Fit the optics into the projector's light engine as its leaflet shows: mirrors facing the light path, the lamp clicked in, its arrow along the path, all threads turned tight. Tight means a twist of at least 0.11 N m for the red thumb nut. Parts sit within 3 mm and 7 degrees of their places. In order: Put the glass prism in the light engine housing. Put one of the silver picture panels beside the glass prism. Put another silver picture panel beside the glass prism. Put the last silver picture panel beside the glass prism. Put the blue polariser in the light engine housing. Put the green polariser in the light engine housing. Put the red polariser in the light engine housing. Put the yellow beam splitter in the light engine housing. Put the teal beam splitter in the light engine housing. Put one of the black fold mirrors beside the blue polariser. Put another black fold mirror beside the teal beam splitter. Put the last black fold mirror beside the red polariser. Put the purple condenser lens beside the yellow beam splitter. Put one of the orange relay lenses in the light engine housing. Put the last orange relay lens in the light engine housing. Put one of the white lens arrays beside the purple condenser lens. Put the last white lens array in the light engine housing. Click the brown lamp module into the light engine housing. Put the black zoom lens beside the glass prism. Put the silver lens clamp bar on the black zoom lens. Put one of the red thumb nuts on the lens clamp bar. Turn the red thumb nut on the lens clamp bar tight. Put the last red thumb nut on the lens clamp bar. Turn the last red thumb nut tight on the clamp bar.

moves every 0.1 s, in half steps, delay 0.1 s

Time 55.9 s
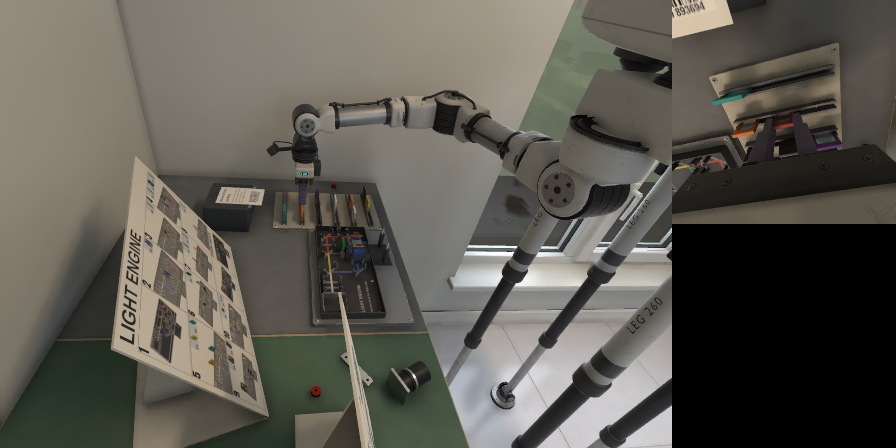C537 R489644461500600500490500599025e578573469

R504434495500496500500
R509404489500488500500e514448503
R529406471500464500500e529444507
R555436442500430500500e545462513
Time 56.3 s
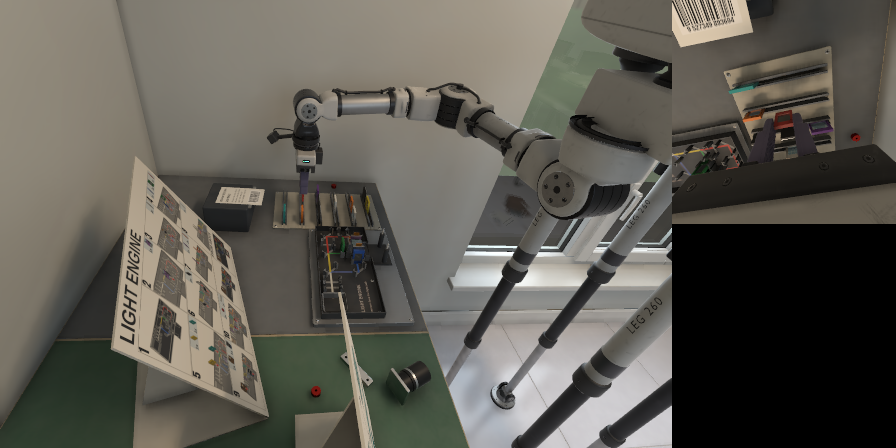C537 R490632460500600500486500599025e580567469

R576474419499406498500e555488518
R582492414499398498500e552498516
R584500413499396498500e548502514
R584504413499394498500e544506512
